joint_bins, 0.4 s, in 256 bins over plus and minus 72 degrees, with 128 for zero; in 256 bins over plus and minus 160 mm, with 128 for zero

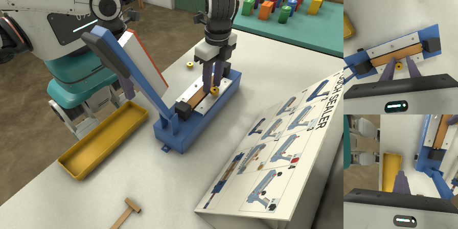R joints 136 18 -120 106 -49 70 -25, 382 -56 956, 0 0 -100, 100 7 0, 0. L joints 120 27 -124 84 119 -76 39, 514 173 901, -1 0 -100, 11 99 0, 39. Torso joints 269. Camera 804 -300 1385, -48 46 -75, 74 67 -6

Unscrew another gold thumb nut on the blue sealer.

128 128 128 128 128 128 128 1 125 123 130 120 129 126 126 77 128
